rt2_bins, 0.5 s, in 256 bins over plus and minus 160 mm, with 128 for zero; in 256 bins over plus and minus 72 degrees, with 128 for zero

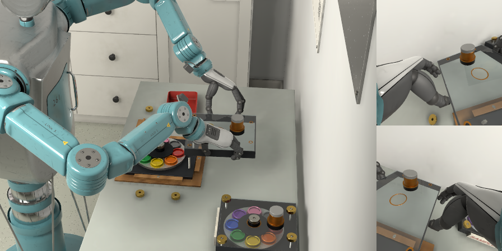R 610 -82 105, 4 41 -91, 100 -9 1, 60, tips 11 12 124, 21 89 126, 6 84 125. L 605 116 104, 6 -41 -91, -99 -14 0, 67, tips 10 -7 124, 21 -89 125, 6 -89 125. Base. Camera 690 -1465 1150, -10 82 -57, 99 12 -1

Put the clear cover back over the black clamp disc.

0 44 119 128 128 128 126 80 128 123 128 128 130 128 128 130 128 46 119 128 128 128 126 76 128 128 128 128 128 128 128 128 128 128 128 128
